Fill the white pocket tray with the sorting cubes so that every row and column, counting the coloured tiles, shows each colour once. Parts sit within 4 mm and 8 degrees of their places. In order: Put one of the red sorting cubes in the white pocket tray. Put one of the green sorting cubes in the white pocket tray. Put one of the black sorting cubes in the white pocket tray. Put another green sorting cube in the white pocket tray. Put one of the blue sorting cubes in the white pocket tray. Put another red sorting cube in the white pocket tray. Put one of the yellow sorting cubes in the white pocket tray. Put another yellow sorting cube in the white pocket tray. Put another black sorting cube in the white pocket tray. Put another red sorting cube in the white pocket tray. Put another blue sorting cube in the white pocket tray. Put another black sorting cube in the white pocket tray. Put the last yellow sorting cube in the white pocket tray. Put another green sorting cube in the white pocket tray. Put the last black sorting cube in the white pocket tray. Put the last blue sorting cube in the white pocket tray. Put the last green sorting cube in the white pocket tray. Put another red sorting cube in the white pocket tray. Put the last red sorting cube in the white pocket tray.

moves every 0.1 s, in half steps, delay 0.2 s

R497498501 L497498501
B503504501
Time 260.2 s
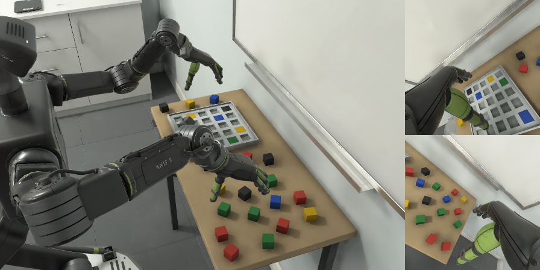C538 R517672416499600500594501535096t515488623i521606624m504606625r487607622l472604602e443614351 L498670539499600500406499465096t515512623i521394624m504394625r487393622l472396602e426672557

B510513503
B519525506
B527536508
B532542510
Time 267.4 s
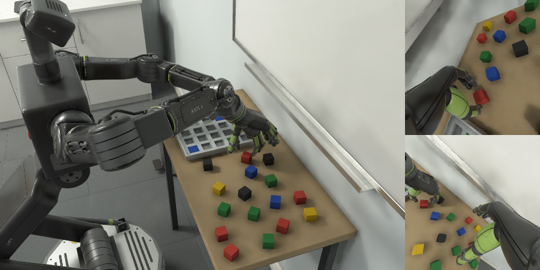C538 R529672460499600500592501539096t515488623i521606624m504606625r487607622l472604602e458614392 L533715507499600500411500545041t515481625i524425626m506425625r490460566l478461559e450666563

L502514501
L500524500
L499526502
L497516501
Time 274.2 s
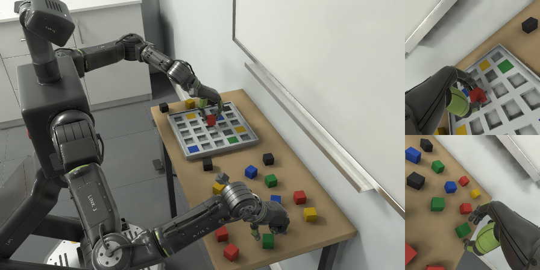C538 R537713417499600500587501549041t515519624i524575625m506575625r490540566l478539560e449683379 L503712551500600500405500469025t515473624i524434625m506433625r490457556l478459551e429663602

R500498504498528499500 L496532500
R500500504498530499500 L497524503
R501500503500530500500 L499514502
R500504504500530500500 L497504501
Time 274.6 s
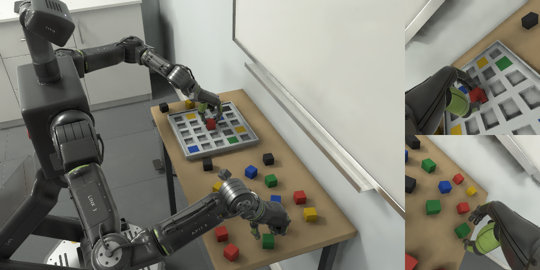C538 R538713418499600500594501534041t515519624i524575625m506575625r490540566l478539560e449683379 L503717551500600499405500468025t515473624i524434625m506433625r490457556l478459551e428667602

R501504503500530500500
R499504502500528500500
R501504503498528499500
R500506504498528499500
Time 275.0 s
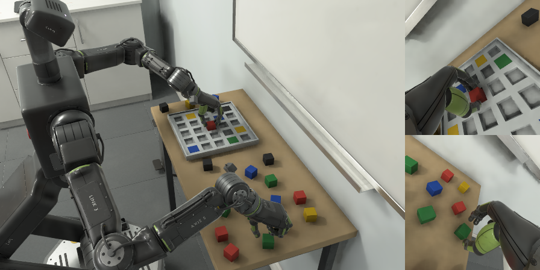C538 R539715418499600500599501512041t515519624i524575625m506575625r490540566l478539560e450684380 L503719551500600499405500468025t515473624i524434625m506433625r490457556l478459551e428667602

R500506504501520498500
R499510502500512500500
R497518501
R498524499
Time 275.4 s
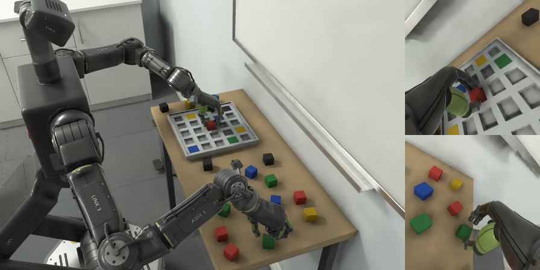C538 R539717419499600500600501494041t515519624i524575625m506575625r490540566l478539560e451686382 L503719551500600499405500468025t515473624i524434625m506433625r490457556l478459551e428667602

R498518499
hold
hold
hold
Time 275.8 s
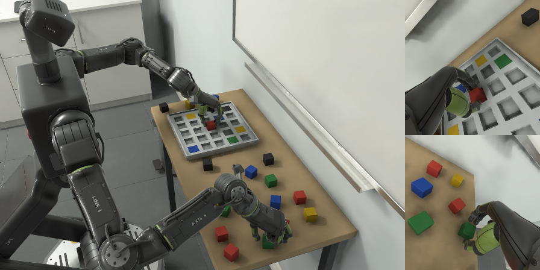C538 R539721418499600500600501493041t515519624i524575625m506575625r490540566l478539560e451687382 L503719551500600499405500468025t515473624i524434625m506433625r490457556l478459551e428667602

R497498501t500511500i500489500m500489500 Lt501488497i499506498m500505498
R497500501 L498500499t501500500i500501500m500501500
Rt500501500i500498500m500499500 Lt500502500i500498500m500498500
Rt500506498i499500499m500500499r500500499l500500499 L497498501t500504500i500496500m500496500
Rt501515496i499496499m500496498r500500497l501500497 L497490503t500505500i500494500m500494500r500501502l500501501
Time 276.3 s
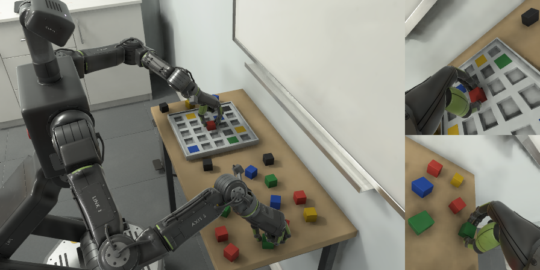C538 R539721418499600500600501493027t515525625i524567625m506567625r490540566l478539560e451688382 L503719551500600499405500468027t516475625i524433626m506433625r490457556l478459551e428667602

Rt502522494i499490498m500490497 L495482507r500503503l501503503
Rt502518495i499489498m500490497r500500497l501501497 L489476511t500502500m500498500r500501505l500502505
R497494503t502518495i499489497m500489497r500500497l501501497 L485474515r500501503l500501503
R494476509r500500497 L483472521r500500502l500500502e484480519
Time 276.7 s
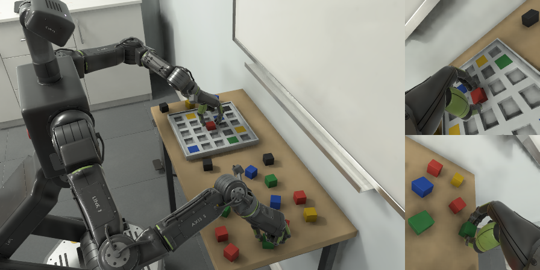C538 R539721418499600500600501493025t515529624i524568625m506569625r490540564l479539557e450688382 L502717552500600499405500468038t516480625i524427626m506427626r490459558l479461553e427666603

R491456516500496500500r500500497l500500498 L478472521r500500504l500499503
R481446536501488498500r500500497l500500498 L477474525
R469446559500478500500 L477476525
R461458579500470500500t502519494r500501497l500501498 L474480526r500500502l501500501
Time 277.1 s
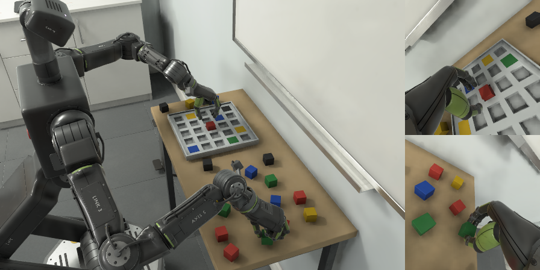C538 R538716421499600500600501495025t515528624i524567625m507568625r490540560l479540554e452685382 L499711556500600499405500468038t516480624i524427626m506427625r490459563l478461557e423663607

R459472591500464500500 L473480528
R454486596500464500500 L474480526r500501501
R454494598500464500500r499501499l500501499 L474482526r500501501l500501501
R453498600502464501500 L475484529
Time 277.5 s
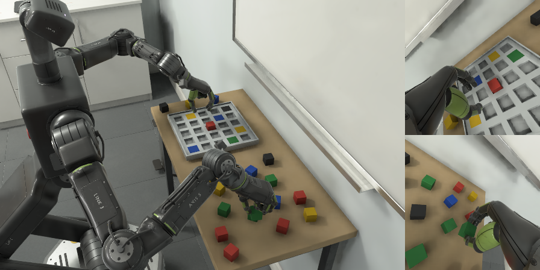C538 R530708438499600499598501519025t515528624i524567625m507568625r490541557l479541552e456684383 L493707562500600499405500468038t516480624i524427626m506427625r490459565l479460559e417661612

R453496600502464501500 L475484529
R454498598500464500500r500502499 L473484528
R454498598500464500500 L472486527e466488519
R453498600502464501500 L471486529e465488518
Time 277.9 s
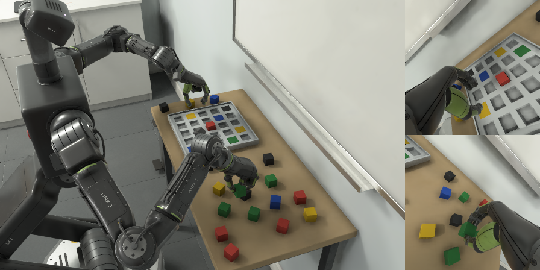C538 R520708460499600500590501544025t515528624i524567625m507568625r490542556l478542551e462690391 L488704567500600499405500468038t516480624i524427626m506427625r490460566l478461559e410659616

R454498598502464501500 L473486528e468490515
R455498598500464500500 L473486528
R454498598500464500500 L473486528
R454496598502464501500 L473484528
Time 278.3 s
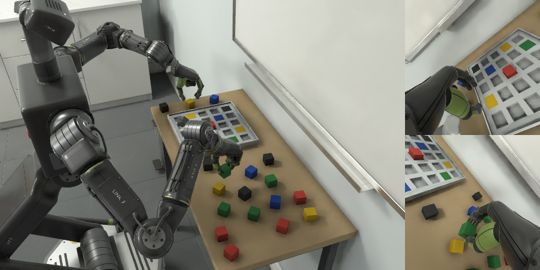C538 R510708481499600499574501567025t515528624i524567625m507568625r490543556l478542551e470696404 L483701574500600499405500468038t516480624i524427626m506427625r490460566l478461559e402657620

R454498598502464501500 L473486528502500501500
R455498598500464500500 L473486528
R454498598500464500500 L472486527
R454498596502464501500 L473484528
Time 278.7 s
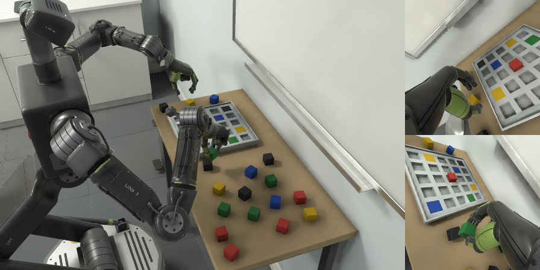C538 R500708503499600499553501585025t515528624i524567625m507568625r490543556l478542551e477699421 L477699580500600499405500468038t516480624i524427626m506427625r490460566l478461559e395656623

R454498596502464501500 L474484526
R454498596502464501500 L474486526
R454498598503464499500 L474486526
R454498596501464498500 L474486526
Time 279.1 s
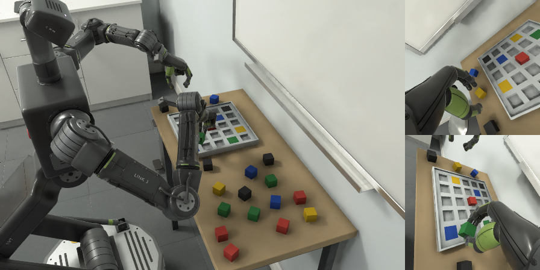C538 R490708524499600499528501596025t515528624i524567625m507568625r490543556l478542551e481700440 L472696586500600500405500468038t516480624i524427626m506427625r490460566l478461559e386655625

R454498596500464500500 L474486526
R454498596502464501500 L472486525
R455500594502464501500 L475486524
R459504585502464501500 L476486522
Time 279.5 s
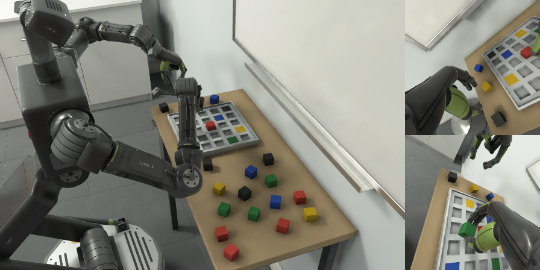C538 R480708546500600498501502600025t515528624i524567625m507568625r490543556l478542551e482697460 L466693592500600499405500468038t516480624i524427626m506427625r490460566l478461559e377655626

R465510574503466499500 L479486520
R475514555503474499500 L483488515
R483516536502482501500 L490492509
R491510516502490501500 L494494504
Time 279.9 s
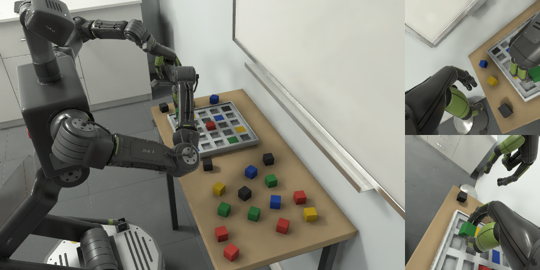C538 R472710564500600499475501597025t515528624i524567625m507568625r490543556l478542551e479694475 L461691597500600499405500468038t516480624i524427626m506427625r490460566l478461559e371654626

hold
hold
hold
L499498497
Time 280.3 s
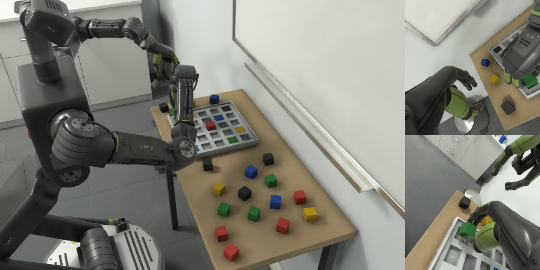C538 R470712567500600499469501595025t515528624i524567625m507568625r490543556l478542551e478694477 L460690599500600499405500468038t516480624i524427626m506427625r490460566l478461559e370654626

hold
R500498496 L500500496
L500500494
R500498496
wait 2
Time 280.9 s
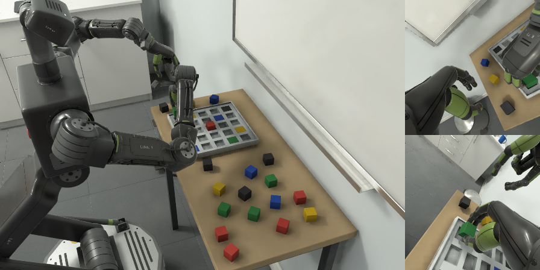C538 R471712567500600500469500595025t515528624i524567625m507568625r490543556l478542551e478694476 L460690598500600499405500468038t516480624i524427626m506427625r490460566l478461559e370654626

hold
Re513482495
Re528460483
Re536446480
Re533446483
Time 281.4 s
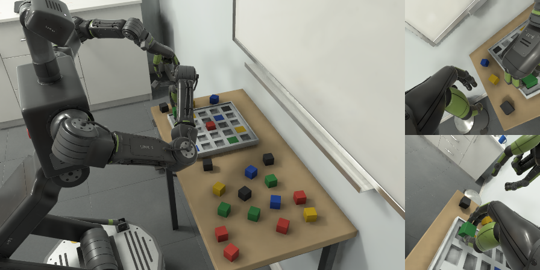C538 R470712567500600499469501595025t515528624i524567625m507568625r490543556l478542551e481690475 L460690598500600499405500468038t516480624i524427626m506427625r490460566l478461559e370654626

Re529444486
Rt503519495m499490496e527438487
Re521444491
hold
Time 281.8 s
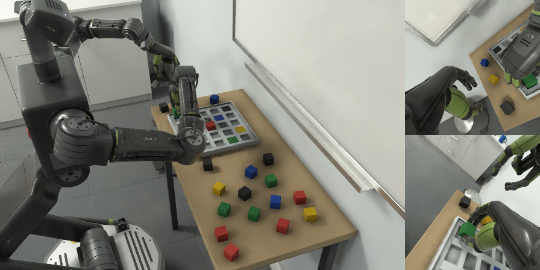C538 R470712567500600499469501595025t515528624i524567625m507568625r490543556l478542551e488677471 L460691598500600499405500468038t516480624i524427626m506427625r490460566l478461559e370654626

hold
hold
R501500498502498496500
R503506497502498494500
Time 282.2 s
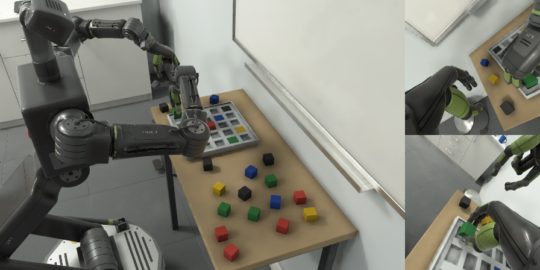C538 R470712567500600499469501595025t516528624i524567625m506567625r490543556l478542551e489674470 L460691598500600499405500468038t516480624i524427626m506427625r490460566l478461559e370654626

R502516496502498496500
R501522498
R501526498501500498500
R499524497t501519494i499491498
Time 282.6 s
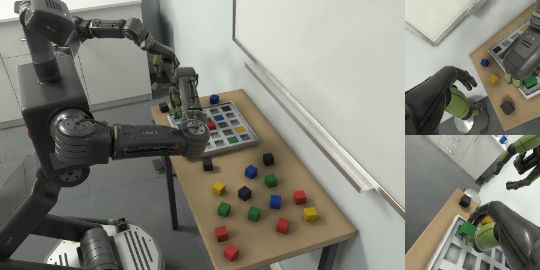C538 R471715567502600500468501595025t516528624i524567625m506567625r490543556l478542551e489676470 L460690598500600499405500468038t516480624i524427626m506427625r490460566l478461559e370654626

hold
R499502497
hold
hold
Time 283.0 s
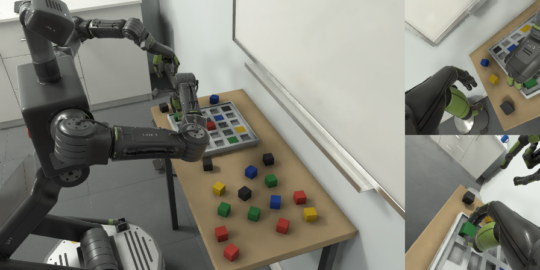C538 R471719567503600500468501595025t516528624i524568625m506567625r490543556l478542551e488677470 L460690598500600499405500468038t516480624i524427626m506427625r490460566l478461559e370654626

Rt500515496i499493498m500493497
R499500497t500505499i500498499m500498499
Rt500499500i500501500m500501500
R499496497t500497500i500503500m500503500
R500478494t500495500i500505500m500504500
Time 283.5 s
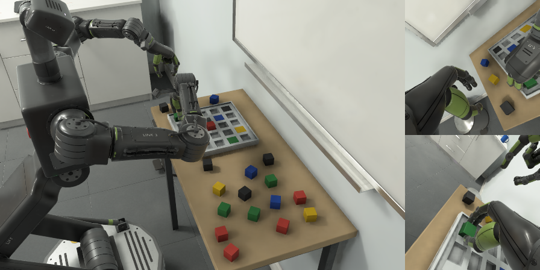C538 R471719567503600501468500595026t516527624i524568625m506568625r490543556l478542551e488678469 L460690598500600499405500468038t516480624i524427626m506427625r490460566l478461559e370654626

R504460484500502500500e510474491
R512458460500506500500t500497500i500501500r500498502l500499502
R519468432500512500500t500498500r500499504l501498503
R527482412500516500500i499500500r500497504l501498505
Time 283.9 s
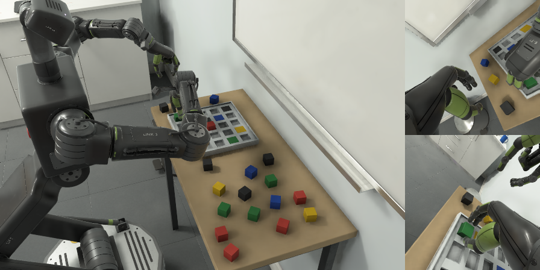C538 R472714565503600500469501595036t516522624i524573625m506572625r490543556l478542551e490674466 L460690598500600499405500468038t516480624i524427626m506427625r490460566l478461559e370654626

R531492403499518502500r500499505l500499504
R530498400501518503500r500500504
R530498400499518502500r500500504l500500502
R531498398499518502500r500500502e492492397
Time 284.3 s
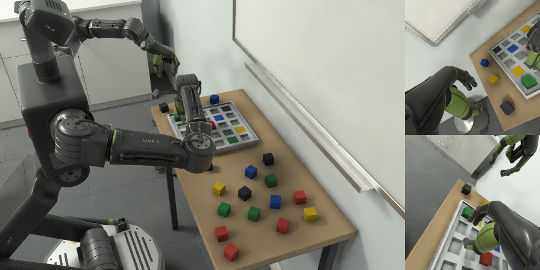C538 R478711546503600500481500598037t515521624i523573625m506572625r490540562l478539556e493674445 L460690598500600499405500468038t516480624i524427626m506427625r490460566l478461559e370654626

R530498400500518500500r500500502l501500502e486486397
R533500399500518500500r500500502
R533498399499518502500 L499496497
R531500398499518502500l500500501
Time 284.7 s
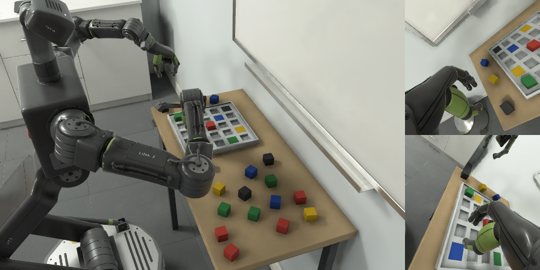C538 R485711524503600500495500600037t515521624i523573625m506572625r490541565l479539558e490672422 L460691598500600499405500468038t516480624i524427626m506427625r490460566l478461559e370654626

R530498400499520502500
R530500400499520502500
R532498401499518502500
R533498399499518502500
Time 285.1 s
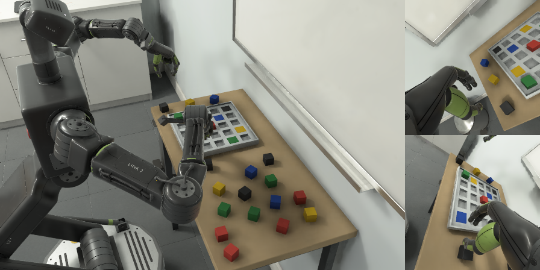C538 R493711502501600500509500600037t515521624i523573625m506572625r490540566l478539560e480669401 L460690598500600499405500468038t516480624i524427626m506427625r490460566l478461559e370654626

R532498401500518500500
R530500400500518500500
R530498400500518500500
R533500399499520502500
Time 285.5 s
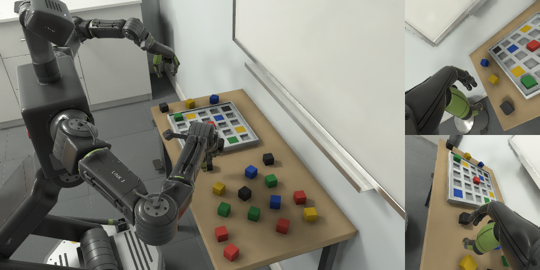C538 R500711481501600500523499597037t515521624i523573625m506572625r490540566l478539560e466663385 L460690598500600499405500468038t516480624i524427626m506427625r490460566l478461559e370654626

R532502401499520502500
R528506410497518501500
R525510422498518499500
R520514441500514500500
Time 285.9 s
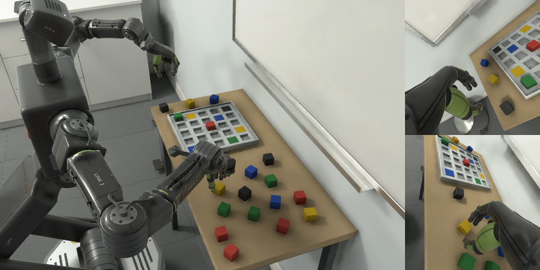C538 R507712459500600500537500593037t515521624i523573625m506572625r490540566l478539560e454656376 L460690598500600499405500468038t516480624i524427626m506427625r490460566l478461559e370654626

R512516460499510502500
R506510481
R502502494500502500500
hold
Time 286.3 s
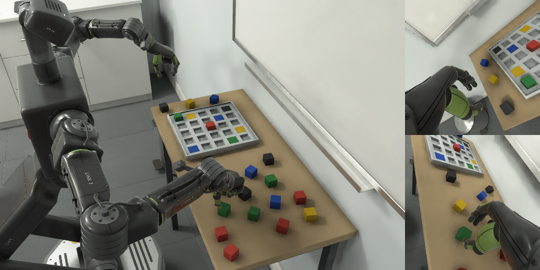C538 R511715448499600500545500589037t515521624i523573625m506572625r490540566l478539560e449654373 L460690598500600500405500468038t516480624i524427626m506427625r490460566l478461559e370654626

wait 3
R499498502
R498500504
hold
hold
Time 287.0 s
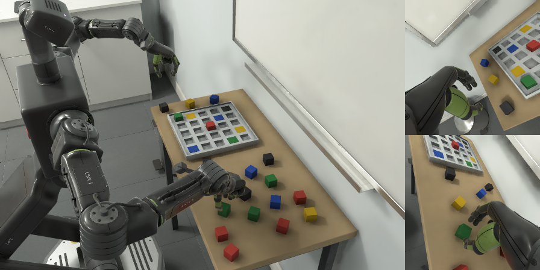C538 R511715448499600500546500589037t515521624i523573625m506572625r490540566l478539560e449654373 L460690598500600500405500468038t516480624i524427626m506427625r490460566l478461559e370654626

hold
L506502481500502500500t499502500i500498500m500498500
L515508459e538496498
R500498500 L523512438500504500500e557498497
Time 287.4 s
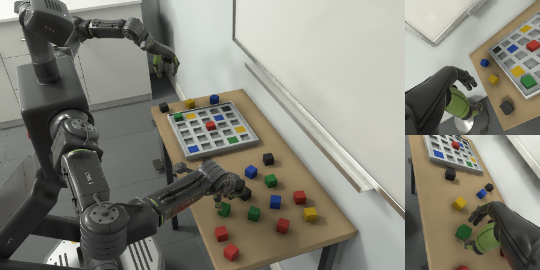C538 R511715448499600500546500589037t515521624i523573625m506572625r490540566l478539560e449654373 L461690596500600499405500468038t515480624i524426626m506427625r490460566l478461559e371654626

L529514423500504500500e573502495
L534518412500504500500e589504489
L536518407500504500500e598502482
L535518404500506500500e602504472
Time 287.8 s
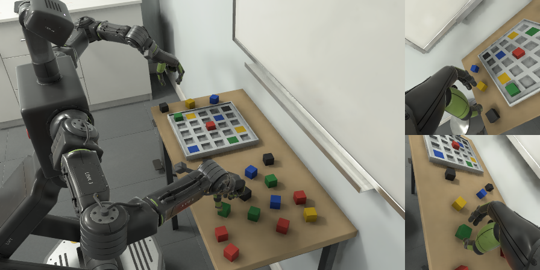C538 R511715448499600500546500589037t515521624i523573625m506572625r490540566l478539560e449654373 L467694580500600500404499471042t515481624i524425626m507425625r490460566l478461559e387654625

L535518404e603504464
L536518402500504500500
L537518403498504499500
L535520404498506499500
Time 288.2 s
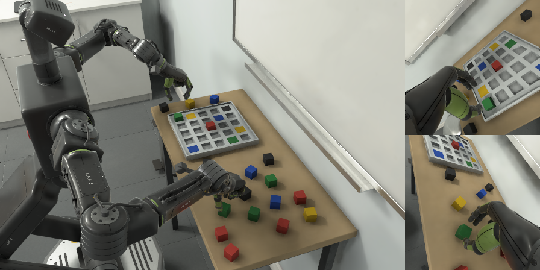C538 R511715448499600500546500589037t515521624i523573625m506572625r490540566l478539560e449654373 L475698559499600500403499474042t515481624i524425626m507425625r490460566l478461559e409655617

L535520404
L535518404501504498500e584508426
Re500500500 L535518404501506498500e572506424
L535516404e567510420
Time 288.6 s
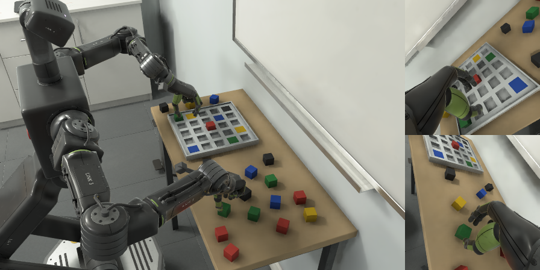C538 R511715448499600500546500589037t515521624i523573625m506572625r490540566l478539560e449654373 L484703538499600500403499477042t515482624i524425626m507425625r490460566l478461559e428658603

L534516406498504499500e560510416
L534522406498504499500e554510416
L534522406500506500500
L529522413
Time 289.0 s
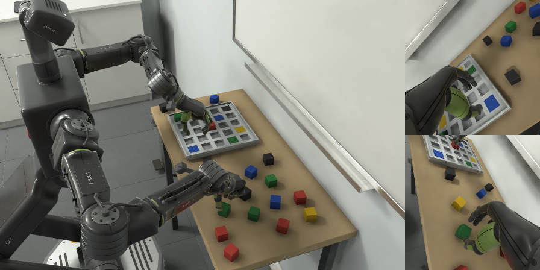C538 R511716448499600500546500589037t515521624i523573625m506572625r490540566l478539560e449654373 L492708517499600500402499481042t515482624i524425626m507425625r490460566l478461559e442660585

L526522426499504497500
L519524447499504497500
L512524466
L505514483
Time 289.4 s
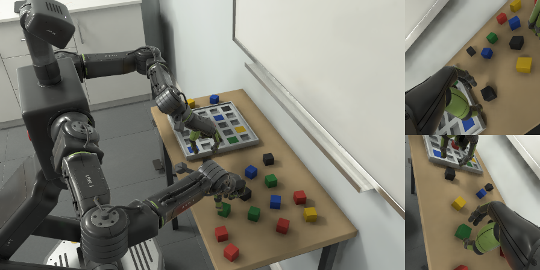C538 R511715448499600500546500589037t515521624i523573625m506572625r490540566l478539560e449655373 L499713501499600500401499484042t515482624i524425626m507425625r490460566l478461559e448663570

hold
hold
hold
L497498501
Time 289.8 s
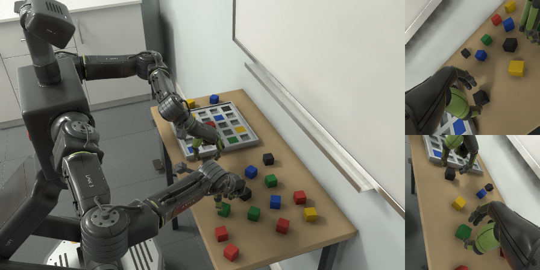C538 R511715448499600500546500589037t515521624i523573625m506572625r490540566l478539560e449655373 L500715498499600500401499484042t515482624i524425626m507425625r490460566l478461559e449665568

hold
L497498503
hold
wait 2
L498506504
